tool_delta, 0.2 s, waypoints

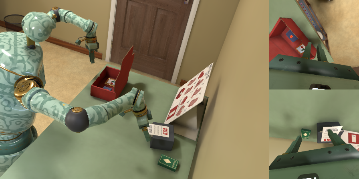R 200 945 951, 39 92 -4, -9 8 99, 90. L -127 933 1507, 12 98 -17, -36 20 91, 21. Base. Camera 1830, 9 59 80, 99 -15 0

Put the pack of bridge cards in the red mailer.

R459450523506494516500 L500500500 B500500500
